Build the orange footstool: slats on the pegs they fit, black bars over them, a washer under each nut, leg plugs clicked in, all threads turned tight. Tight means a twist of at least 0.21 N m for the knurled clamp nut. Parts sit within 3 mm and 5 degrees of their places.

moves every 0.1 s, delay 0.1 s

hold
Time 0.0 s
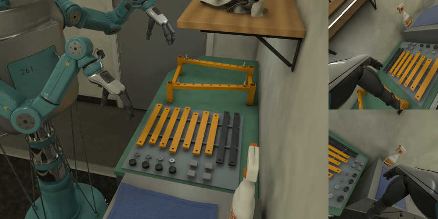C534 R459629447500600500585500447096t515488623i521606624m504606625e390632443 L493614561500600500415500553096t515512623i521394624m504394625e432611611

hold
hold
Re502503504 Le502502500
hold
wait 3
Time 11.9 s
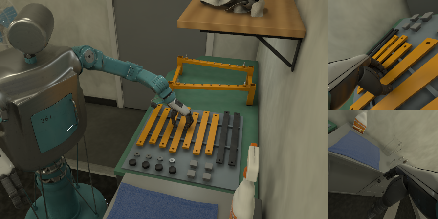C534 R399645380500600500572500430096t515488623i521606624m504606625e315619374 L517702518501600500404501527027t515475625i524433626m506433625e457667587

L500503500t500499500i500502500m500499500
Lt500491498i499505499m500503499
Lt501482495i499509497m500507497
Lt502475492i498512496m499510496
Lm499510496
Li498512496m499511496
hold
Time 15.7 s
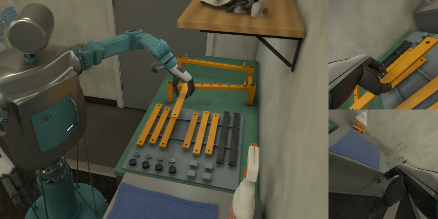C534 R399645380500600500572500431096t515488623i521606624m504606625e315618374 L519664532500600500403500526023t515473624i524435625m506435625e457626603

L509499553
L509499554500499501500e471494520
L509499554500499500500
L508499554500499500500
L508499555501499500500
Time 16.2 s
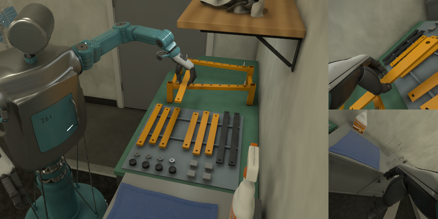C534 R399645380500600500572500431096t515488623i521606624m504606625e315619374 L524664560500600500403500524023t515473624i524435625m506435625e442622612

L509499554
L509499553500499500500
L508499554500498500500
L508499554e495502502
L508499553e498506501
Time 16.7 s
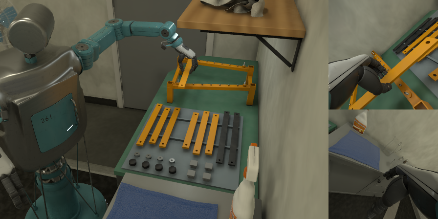C534 R399645380500600500572500431096t515488623i521606624m504606625e315619374 L528664590500600500402500522023t515473624i524435625m506435625e436621615

L509499552501499500500
L508500548
L506502541
L505510530
L503519520500499499500
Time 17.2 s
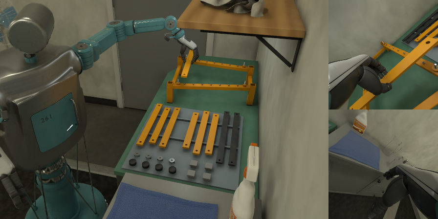C534 R399645380500600500572500430096t515488623i521606624m504606625e314618374 L532664613500600500402500521023t515473624i524435625m506435625e438623614

L502522510
L500520504
L500515500
L500510500
L500505500
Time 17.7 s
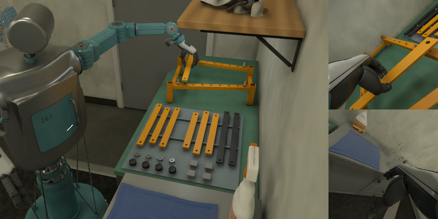C534 R399645380500600500572500430096t515488623i521606624m504606625e314618374 L533674619500600500402500520023t515473624i524435625m506435625e439624614

L500502500
L500501500
hold
L500500500
hold
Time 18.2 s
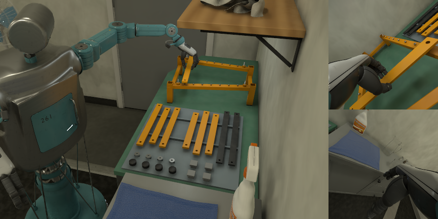C534 R399645380500600500572500430096t515488623i521606624m504606625e315618374 L533676619500600500402500520023t515473624i524435625m506435625e439624614

hold
L500501499
L501503499501501500500
L501503499
L500503500t501476492
L500504500
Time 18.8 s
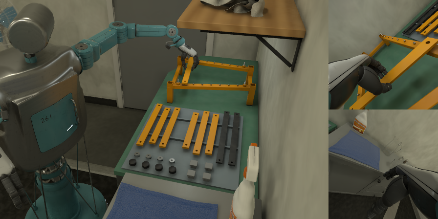C534 R399645380500600500572500431096t515488623i521606624m504606625e315618374 L533677619500600501402500521023t515473624i524435625m506435625e440624614

L500505500
L500505500
L500504500
L500502500
hold
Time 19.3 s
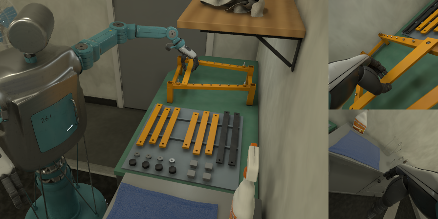C534 R399645380500600500572500430096t515488623i521606624m504606625e315618374 L533680619500600501402500521024t515473624i523435625m506435625e440624613

hold
Lt501488497i499506498m500505498
Lt500499500i500501500m500501500
Lt500501500i500499500m500499500
Lt500501500i500498500m500498500
Lt500501500i500498500m500498500
Lt500502500i500497500m500497500
Lt500503500
hold
Lt500501500i500499500
hold
Lt501499500
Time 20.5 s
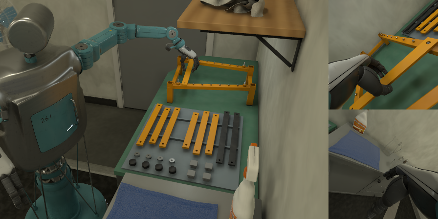C534 R399645380500600500572500430096t515488623i521606624m504606625e315618374 L533680619500600501402500521033t515478625i524430626m506430625e440624613

hold
L500497500
L500493500m500499500
L499487500
L499481500
L500478500
L501480500
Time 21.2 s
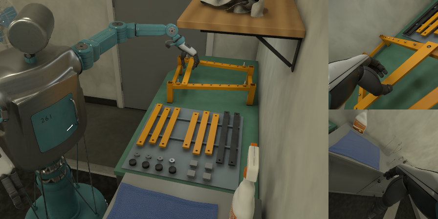C534 R399645380500600500572500430096t515488623i521606624m504606625e315618374 L533674619500600501402500521033t515477625i524430626m506429625e439624614

L500484500
L500489500
L500494500
hold
hold
